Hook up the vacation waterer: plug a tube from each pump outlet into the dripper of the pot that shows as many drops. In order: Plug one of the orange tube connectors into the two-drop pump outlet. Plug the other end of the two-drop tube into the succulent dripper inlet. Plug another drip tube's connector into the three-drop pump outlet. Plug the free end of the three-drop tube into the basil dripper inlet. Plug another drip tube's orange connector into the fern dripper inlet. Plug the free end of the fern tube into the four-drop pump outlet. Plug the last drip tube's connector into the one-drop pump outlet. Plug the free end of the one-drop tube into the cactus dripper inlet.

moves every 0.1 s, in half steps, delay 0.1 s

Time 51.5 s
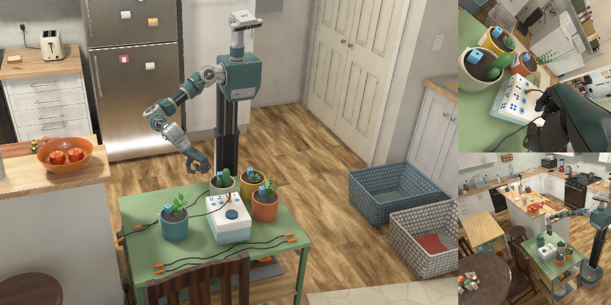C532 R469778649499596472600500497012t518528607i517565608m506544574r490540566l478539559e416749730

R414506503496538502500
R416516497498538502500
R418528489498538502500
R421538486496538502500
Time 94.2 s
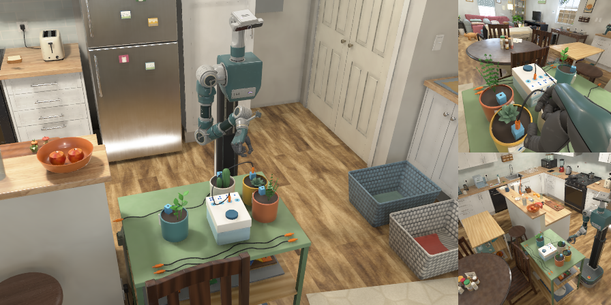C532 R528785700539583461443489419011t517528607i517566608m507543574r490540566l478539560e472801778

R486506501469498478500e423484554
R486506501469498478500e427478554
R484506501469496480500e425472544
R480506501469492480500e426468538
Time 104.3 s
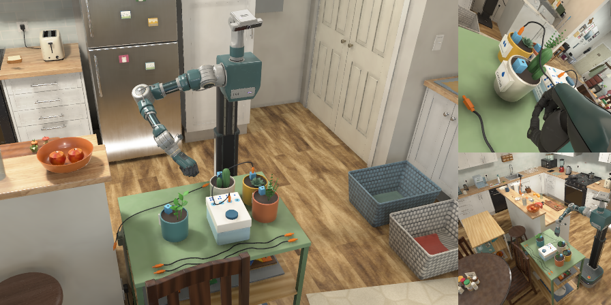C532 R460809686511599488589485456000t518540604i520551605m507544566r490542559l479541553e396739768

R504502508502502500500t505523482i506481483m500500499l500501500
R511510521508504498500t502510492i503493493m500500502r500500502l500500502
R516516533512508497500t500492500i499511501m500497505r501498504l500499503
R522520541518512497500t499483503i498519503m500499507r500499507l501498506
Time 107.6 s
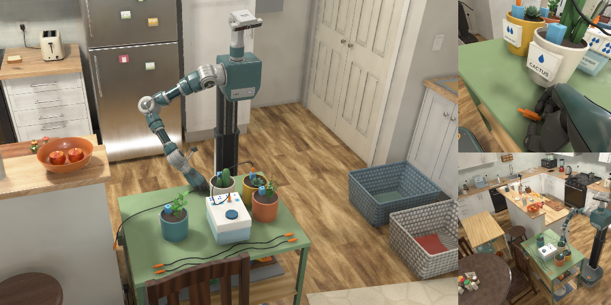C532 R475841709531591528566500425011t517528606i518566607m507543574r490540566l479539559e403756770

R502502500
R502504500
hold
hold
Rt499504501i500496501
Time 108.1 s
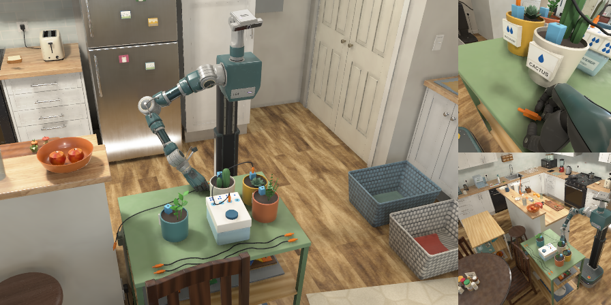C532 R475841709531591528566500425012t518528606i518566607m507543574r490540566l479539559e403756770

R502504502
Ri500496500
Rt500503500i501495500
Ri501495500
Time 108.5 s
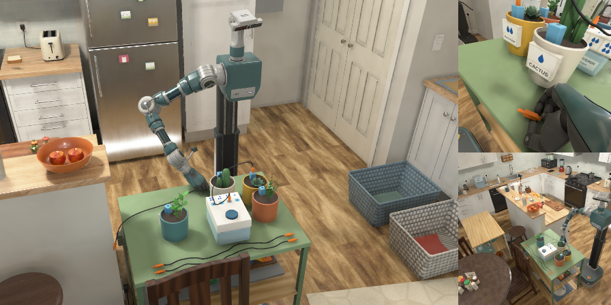C532 R475841709531591528566500425007t518531606i518562608m507543574r490540566l479539559e403756770

Rt499502500i500495500
Rt499503500i500495500
Rt499500499i500499499
Rt500504498i501496498m500500498r500500498l500500499
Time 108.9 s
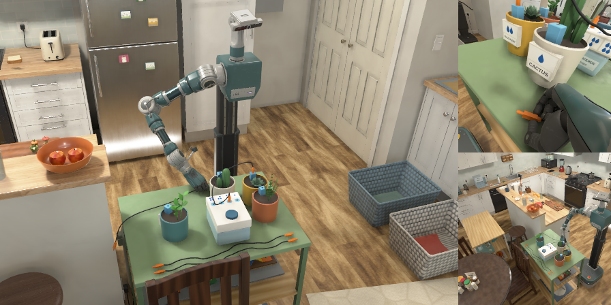C532 R475841709531591528566500425003t518533606i518558608m507543574r490540566l479539559e403756770

Rt500507497i501493497m500500497r500500497l501500497
R502504502t500508497i501492497m500500497
Rm500500497r500500497
Rm500500497r500500497l500500498
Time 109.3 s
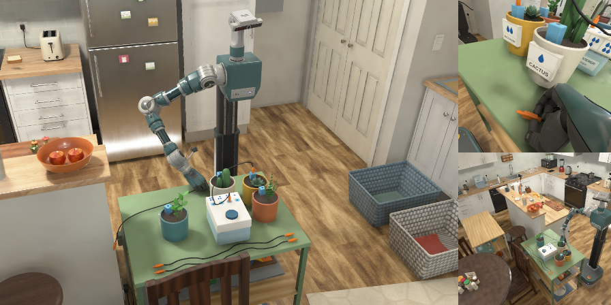C532 R475841709531591528566500425002t518534606i519557607m507543571r490540563l479539557e403756770

Rt500504498i501495498m500500497l500500498
Rt500503499i501496499m500500497r500501497l500500498
Rm500501499r500501499l500501499e505514510
Rm500500501r500501501l500501501e516534531
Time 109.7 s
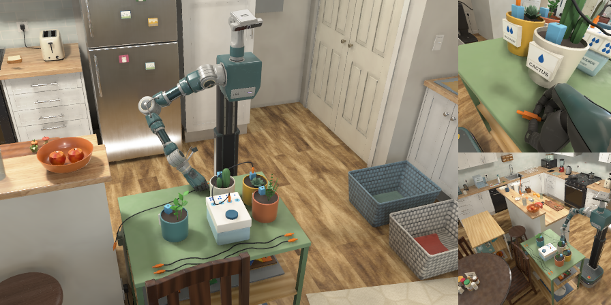C532 R475841709531591528566500425002t519534606i519557607m507543568r490541560l479539554e403757770

Rm500500502r500500502l500500502e526550545
Rm500500503r500500502e533556548
Rr500500502e539558546
Rl500500501e546558545
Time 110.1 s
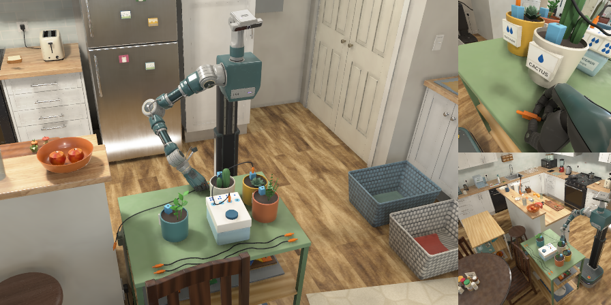C532 R475841709531591527566500425002t519534606i519557608m507544570r490541562l479540556e409768780

Re552558541
Re556556537
Re558554531
R502492504e539532520
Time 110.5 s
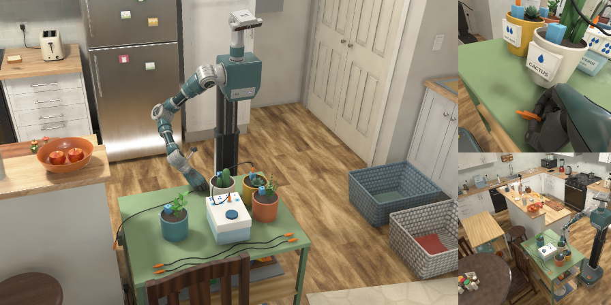C532 R475841709531591527566500425002t519534606i519557608m507544571r490541563l478540557e421779788

R502476504e510506509
R500458500t499504498i500495498
R500444500t500505498
R498428500t500506497i501494497m500500499r500500499l501500499
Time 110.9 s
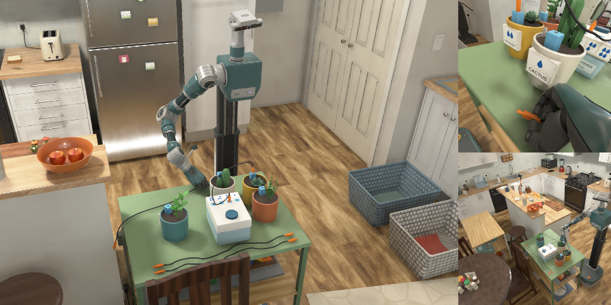C532 R475835709531591528566500425001t518534606i519556608m507544571r490541563l478540557e420778790

R496416498500498500500t500507497m500500498
R493410480496492506500i501493496r500500498l500500498
R492412458489486511500t500508497i501492496
R495424442483480515500i502491495
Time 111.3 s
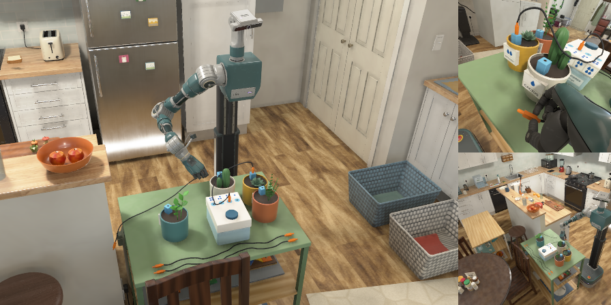C532 R473819707529592527568500427001t518534606i519556608m507544569r490541562l479540556e415774787

R498440434481478519500t501509496m500500499r499500499
R500452432479476519500i502490494m500500498r499501499l501501499
R498460432477476517500t501510495r500501498
R500468436475478515500t501511494i502489493
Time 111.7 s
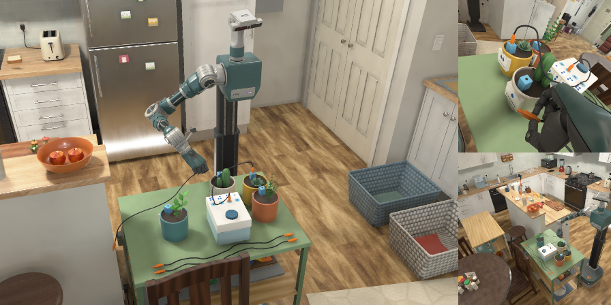C532 R472805693513598517579501439001t518534606i519556608m507544568r490541560l478540555e410768770

R503470440475478515500
R507472446475476515500t501512494i503488493
R509474452473476515500i501487492
R512476459473476513500t501513493r500500501
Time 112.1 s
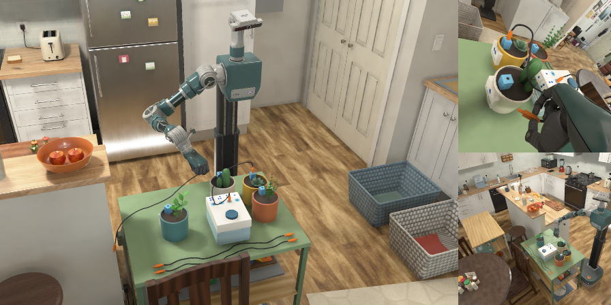C532 R471799678499600500589501454000t518535606i519556608m507544567r490542559l479541554e410763757

R514478461473476511500t501514492i503487491m500500501
R516480465471476508500i502486491
R518480467472478506500t501515492m500500499r499500499l500500499
R520480469472478506500m500500497r499501497l500501498
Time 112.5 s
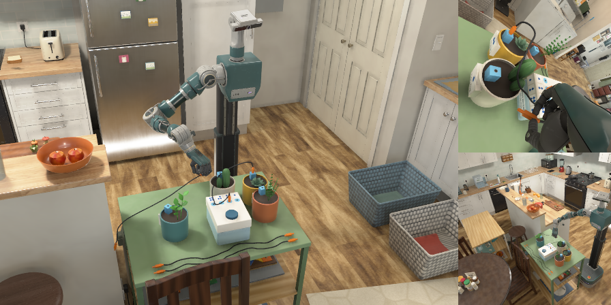C532 R474794668493598479596501471000t518535607i519556608m507544567r490542560l479541554e412762750

R520482471472476506500i503486491
R522482473472476504500m500501497l500501498
R521482475470476502500
R521484477470476502500
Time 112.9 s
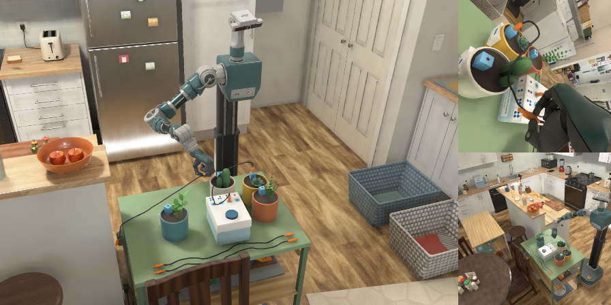C532 R479789659495589455600500490001t518535607i519556608m507544564r490543557l478542552e415763747

R523486479472478500500t501517490i503484489r500501499
R523486479472478498500t502519488i504482487
R523486479470476498500r500500499
R523486479470476496500t502520487i504481486e518520499
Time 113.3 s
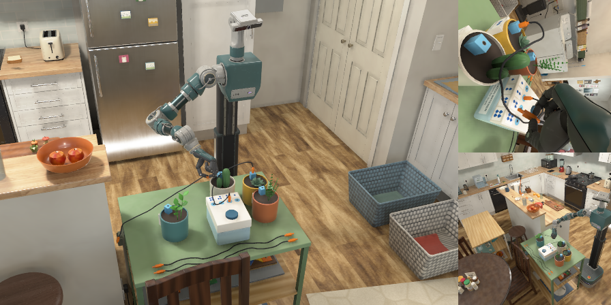C532 R483787654503579439600500506001t518535607i519556608m507545563r490543556l478542551e416765746

R523488481472476496500t502521486m500500501r500499501l500499501
R523488481472476494500
R523488479470476492500t502522485i505480485
R523488479470476492500m500500501l501500501
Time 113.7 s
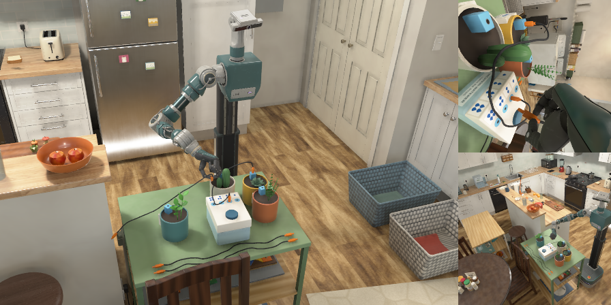C532 R489783647521562424597500526001t519535607i519556608m507545564r490542557l478541552e421770745

R523490479472476492500
R521492479472478490500t502523484i505479484
R521492479475478489500
R519494483477478489500t502524483i505478483
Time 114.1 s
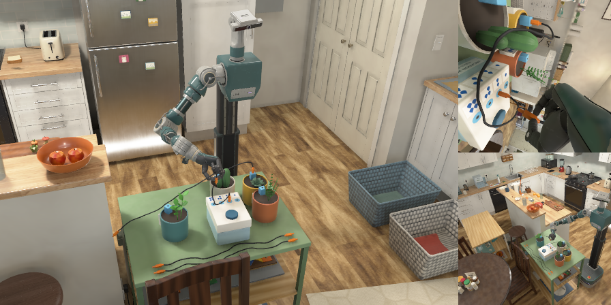C532 R494781642536546419591500540001t519535607i519556608m507545565r490542558l478541552e427774743

R517496483479480489500
R515502487482484491500t502525482i505477482
R511508491486488493500
R506516496488490493500t503526481i506476481m500500499l500500499
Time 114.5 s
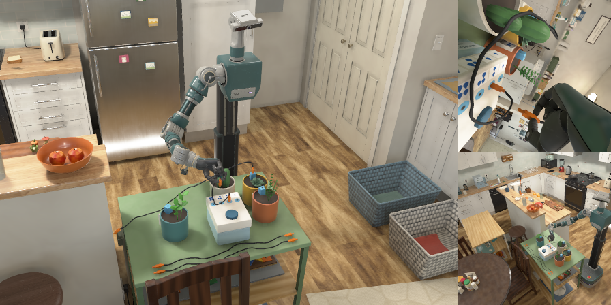C532 R498780638552528420584500555000t518535607i519556608m507545565r490542558l479541553e436778739

R502520500492492496500
R502516502496496498500t503527480i506475479r500501499
hold
R502500504t503527478i506475478
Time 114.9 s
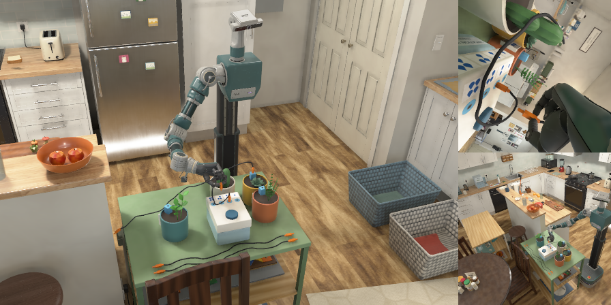C532 R498784637557523421581500558000t519535607i518556609m507545564r490543557l478541552e438780739

hold
Rt504528478i507474477m500500499r500500499
hold
hold
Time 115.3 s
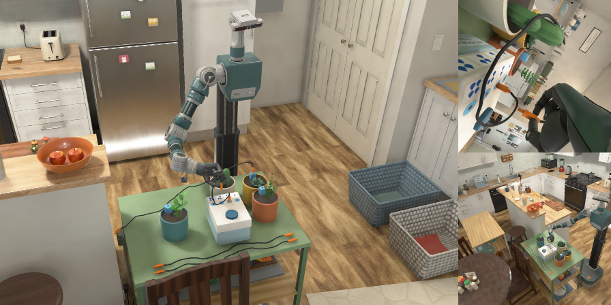C532 R498784637557523421581500558000t519536607i519556609m507545564r490543557l478541552e438780739

R502498504
hold
hold
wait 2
R500516506496506500500
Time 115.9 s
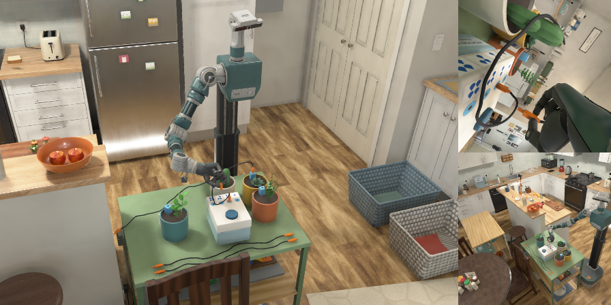C532 R498784637557523421581500558000t519536607i518556609m507545563r490543556l478541551e438780739

R500534506492512500500t503528477i507473476l500501499
R500540506490516499500
R500538506492516500500
R500536506494510500500
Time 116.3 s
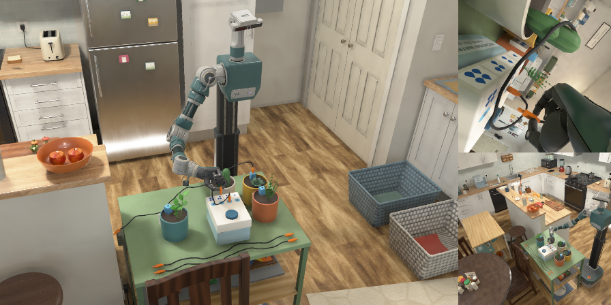C532 R498791638550518415586503551000t519536607i518556609m507545563r490543556l478542551e440784744

R500528504496506500500
R502522502498504500500
R502516502
R502508504
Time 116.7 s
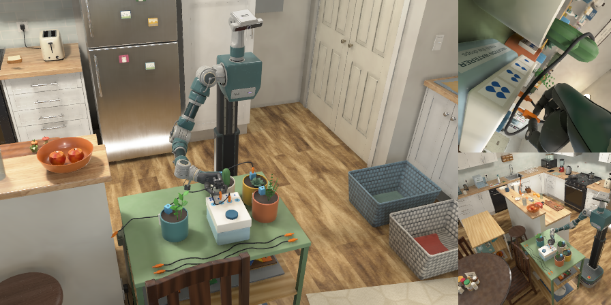C532 R498797638546516412588503547000t519536607i518556609m507545563r490543556l478542551e443787748

hold
hold
hold
hold
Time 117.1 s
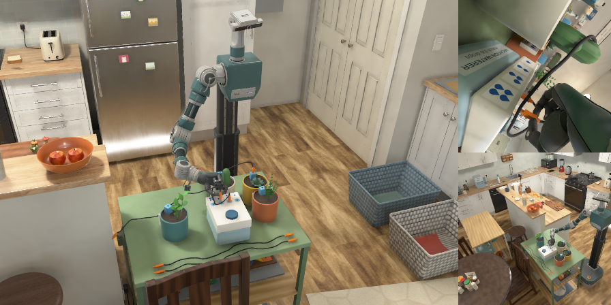C532 R498798638546516413588503547000t519536607i518556609m507545563r490543556l478542551e443787748

hold
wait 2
R500502502502500502500
R500504500
R502504498502500502500
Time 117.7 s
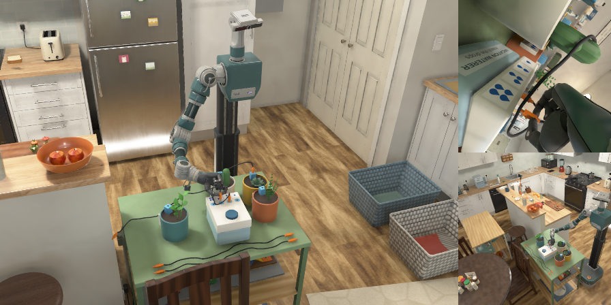C532 R497798638546517413588504547000t519536607i518556609m507545563r490543556l478542551e443787748

R506504498
R506504498
R506504498
R506504498
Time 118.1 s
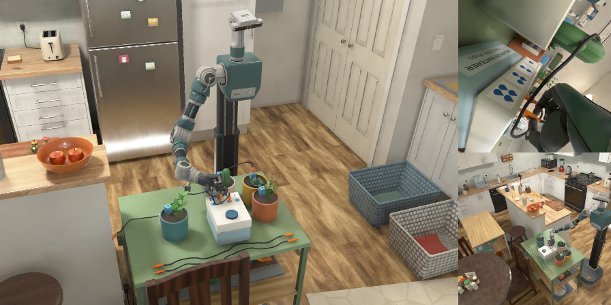C532 R498799637546518413588504547000t519536607i518556609m507545563r490543556l478542551e444787747

R506504498502500496500
R502504500504500492500
R498504500504500492500
R498508502504500492500
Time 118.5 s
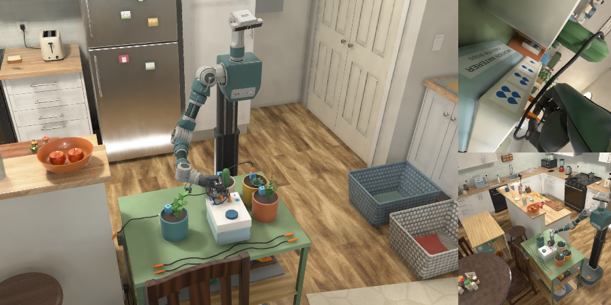C532 R498800636546518413588500547000t519536607i518556609m507545563r490543556l478542551e445787746

R498510502502500492500
R500514502
R502514502500500502500t502527478
R502514502
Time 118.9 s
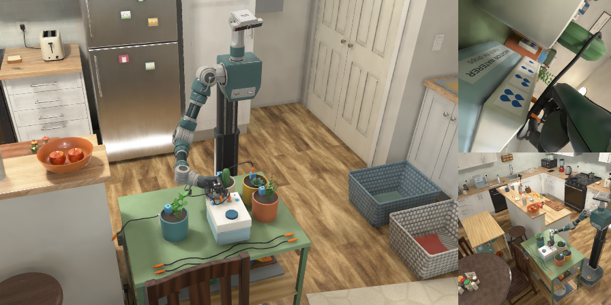C532 R498801636547517413588495547000t519536607i518557609m507545563r490543556l478542551e447788746

hold
hold
hold
hold
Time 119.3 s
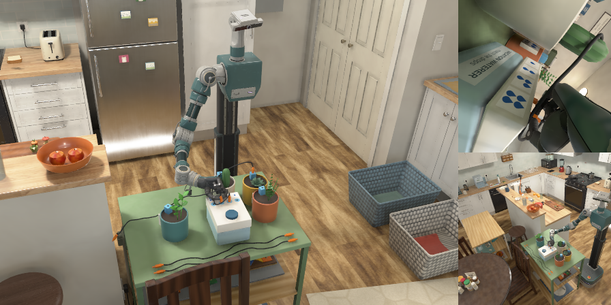C532 R498802636547518413588496547000t518536606i518557609m507545563r490543556l478542551e447788746

hold
hold
R504510504495500510500
R506510504491500518500
R504510504493500514500
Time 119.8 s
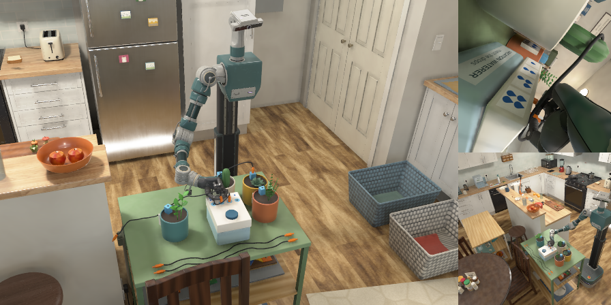C532 R498802637546518413588500547000t518536606i518557609m507545563r490543556l478542551e446788746

R502510502
R500512500500500500500
R500514500502500496500
R500514500504500496500
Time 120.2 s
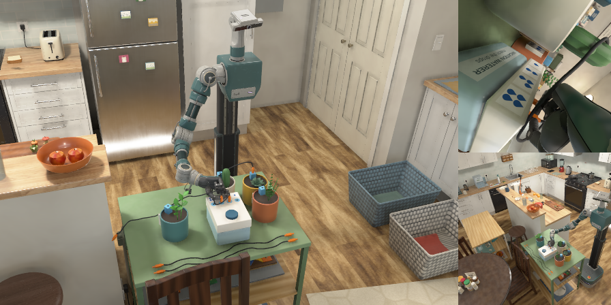C532 R499802637546517413588504547000t518536606i518557609m507545563r490543556l478542551e446788746

hold
hold
Rt503526479i507472474
hold
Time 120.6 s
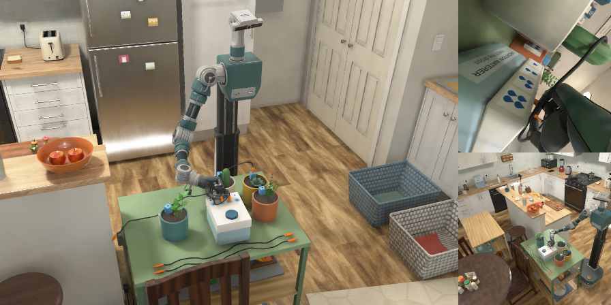C532 R498802637546518413588501547000t517537606i518557609m507545563r490543556l478542551e446788746

Rt503522485i506476481
R500508502t501509495i502489494
R500502502t500499500i500499500
R502500500504500502500t500499500i500501500e488492495
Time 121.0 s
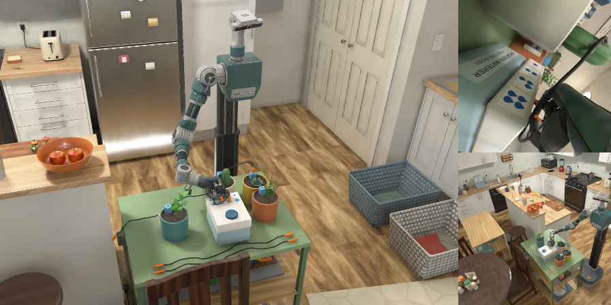C532 R498802637546518413588501547000t517536606i518557609m507545563r490543556l478542551e446788746

R502498500510498507500t501498500i500502500
R502494502519494511500t501498500i500503500
R502492502527492516500t500495500i499506500m500500501r500500501l500500501
R504494502529492518500t500495500i499505499m500499505r500498504l500498504
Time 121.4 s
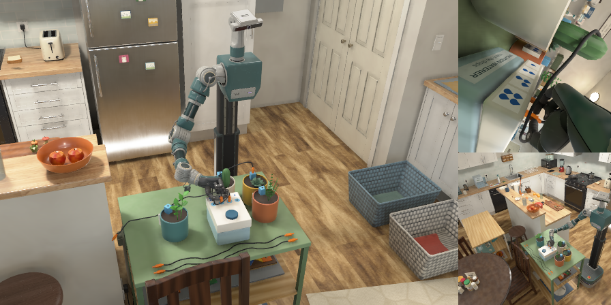C532 R498803636547530417587501549004t518534606i518560609m507545563r490543556l478542551e442785744

R504494502531492518500m500498507r500499503l501497504
R504494502531492520500t500499500m499498507r500498506l501499503
R502492500531492520500m499500506r500499505l501498503
R502492500531492520500i500499500r500500504l501498503
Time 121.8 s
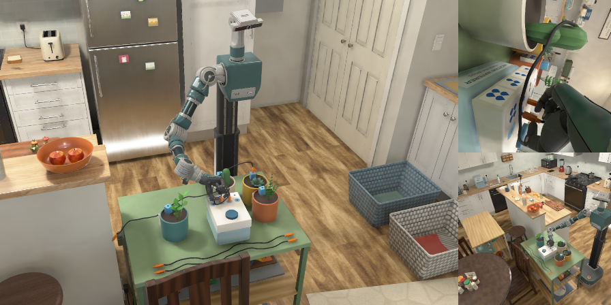C532 R499803637545555430584501555009t517530606i518564608m506542570r490541561l478540555e439777735

R502494500531492520500m500500502r500500503
R502494500529492522500m500501502r500500503l500500502
R504492500529492522500r500500503
R506492500529492522500r500500503
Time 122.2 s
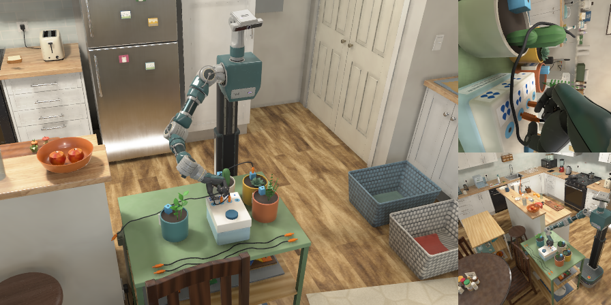C532 R498803637539576447580501560009t517530606i518564608m506543573r490540565l479538558e440769724

R506492498529492522500r500500503l500501501
R508492498529492524500m500500501
R508492498529490524500
R508490498529490524500m500500501
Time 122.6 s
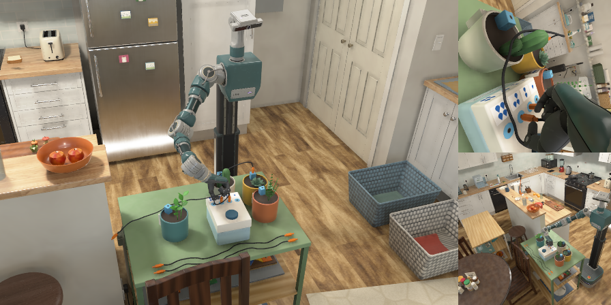C532 R498802637525592470576500565009t517530606i518564608m506543574r490540568l478539559e451758711

R510490499527492524500r499500499
R510492499515496515500r500500498
R506496500506498506500
R502500504
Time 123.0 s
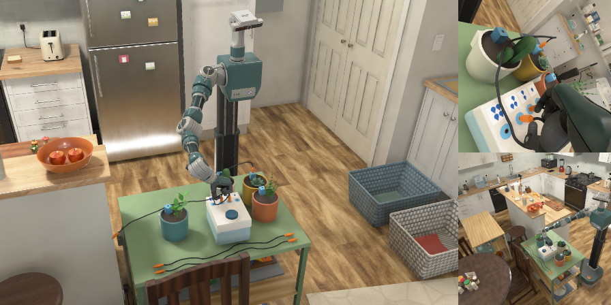C532 R499801637515597483574500568009t517530606i518564608m506543574r490540567l478539559e459751704

hold
Rm500500501
Rt500501501
hold
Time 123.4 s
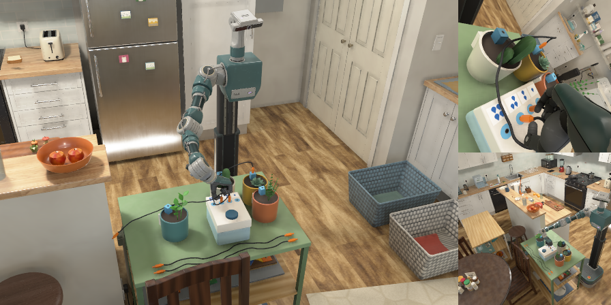C532 R499801637515597483573500568009t517530606i518564608m506544574r490540566l478539559e460750704

hold
Rt500502500i500497500
R502500502t500505500i501495500m500500499
R504502498t500505499i501494499
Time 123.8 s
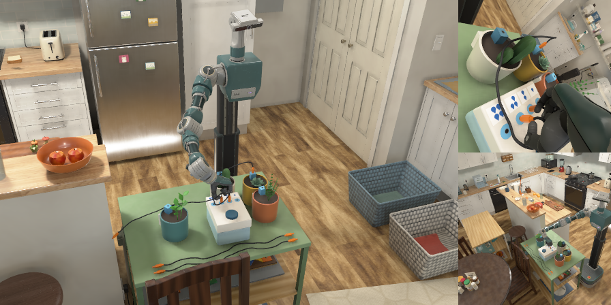C532 R499801637515597483573500568007t518531607i518562608m506544575r490540566l478539559e460750704

Ri501494499
Rt500499499i501495500m500500501
Rt499497499i500495500m500500501
Ri500495500
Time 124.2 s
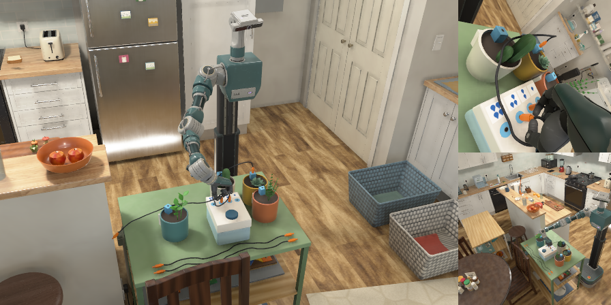C532 R499802636515597483573500568001t518533606i519555608m506544574r490540566l478539559e461750703

Rt500499500i499500500
R502500504t500504499i500497498m500500499r500500499
R502506504m500500498r500500498l501500499
R502512506t500504499i501497498m500500497r500500497l501500498
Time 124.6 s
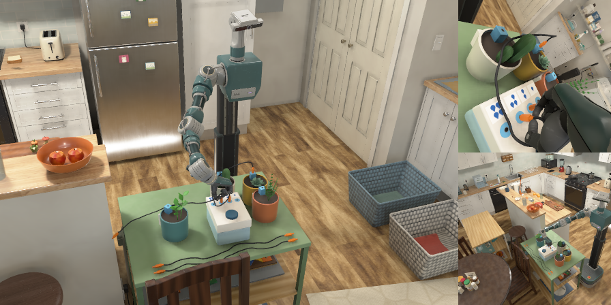C532 R499802636515597483573500568000t518534605i519553607m506544573r490540565l479539559e461750703

R500516508t500504499i500496499m500500497r500500497
R500520508t500504499i501496499m500500497l500501498
R500526506i501495499r500501498
R500530506t501505498l500501499
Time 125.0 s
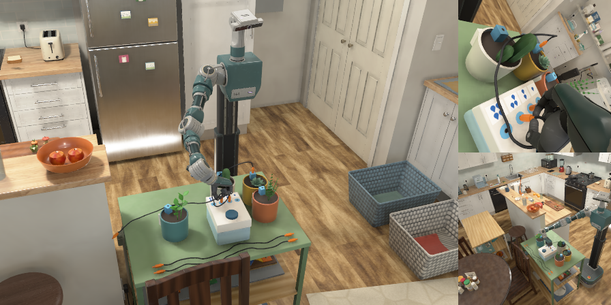C532 R499802636516597483573500568000t518535605i519553606m507544570r490540563l479540557e461750703

R498532506t501506498i501494499m500500499l500500499
R498534506i501493498m500500499r500500499
R498536506t501507497m500500498
R498536506
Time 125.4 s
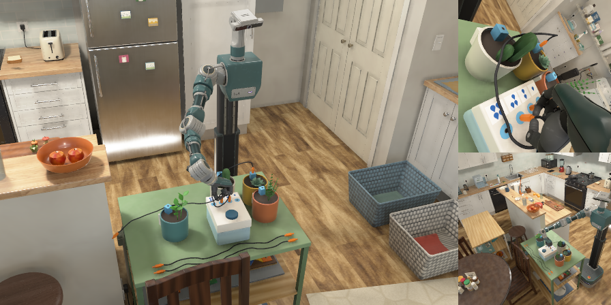C532 R500803636516597483573500568000t518535605i520554605m507544569r490541561l479540556e463749703

R498538506t501508497i501491498r499500499l500500499
hold
Rt502509496i500490497m500500499r500501499
hold
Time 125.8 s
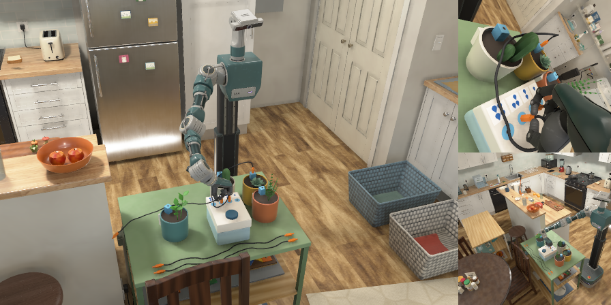C532 R499804637516597483573500568000t516535605i524554605m507544568r490541560l478540555e463750703

Rt502510496m500500499r500501499l501501499
Rt504511496i501488496m500500499
hold
Rt504512495i502487495m500500498r500500499l500500499
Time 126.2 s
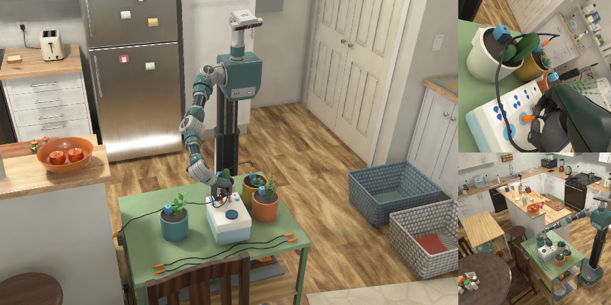C532 R499804637516597483573500568000t515536605i520554605m507544567r490542559l479541554e463750703

R500528502
R500514504t503508496i501491497m500499500r500500501l500500501
R500498506t502500501i499502501m500499505
R500492506t502494502i498510502m500499507r500499507l501498506
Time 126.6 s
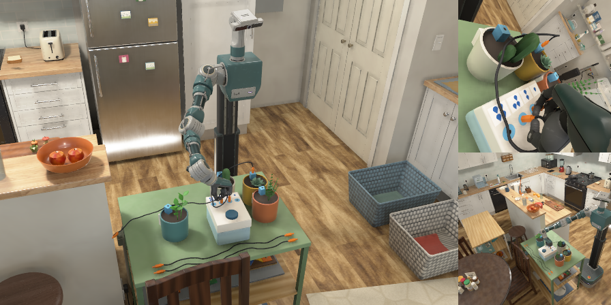C532 R499804637515597483573500568000t516535605i521554606m507544568r490542559l478541554e461751704

R500488506t501492502i496513501m500500507
R502478508t501491502m499501505r500499506l500499504
R500470508t500494500i499504500r500500504
R500460508m499500500r500499502
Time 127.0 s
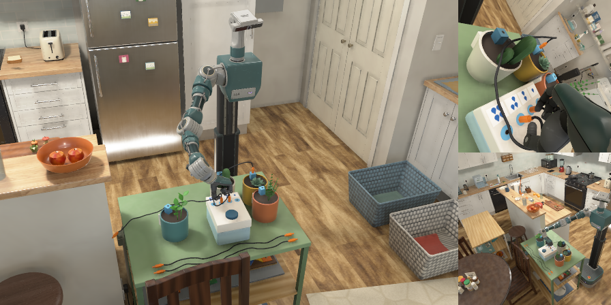C532 R499801637515597483573500568012t518528607i518566607m506544575r490541566l479539559e459751704

R500454508t499498499m500500499r500499500
R498450508r500500499
R498450506
R500468506t499500500
